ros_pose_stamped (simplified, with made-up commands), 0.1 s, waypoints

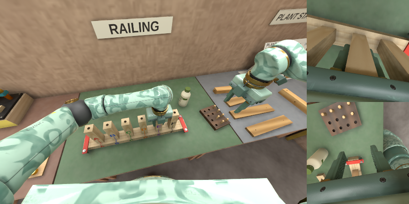R 389 -347 1055, 0 0 -100, -97 -25 0, 53. L 379 -33 920, 0 0 -100, 18 -98 0, 35. Base. Head -1 52. Camera 123 -1 1418, 62 -1 -78, -2 -100 0
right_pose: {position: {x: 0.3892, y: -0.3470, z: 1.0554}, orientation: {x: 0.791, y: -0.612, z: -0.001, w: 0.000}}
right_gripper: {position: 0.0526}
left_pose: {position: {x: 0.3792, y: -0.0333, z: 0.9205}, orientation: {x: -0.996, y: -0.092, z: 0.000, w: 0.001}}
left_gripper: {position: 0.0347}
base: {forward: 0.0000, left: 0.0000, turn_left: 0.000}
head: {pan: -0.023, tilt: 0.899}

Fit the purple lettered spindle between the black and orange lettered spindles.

right_pose: {position: {x: 0.3909, y: -0.3474, z: 1.0551}, orientation: {x: 0.791, y: -0.612, z: -0.002, w: 0.000}}
left_pose: {position: {x: 0.3785, y: -0.0324, z: 0.9083}, orientation: {x: -0.996, y: -0.088, z: 0.003, w: 0.005}}
left_gripper: {position: 0.0000}
base: {forward: 0.0001, left: -0.0003, turn_left: -0.001}
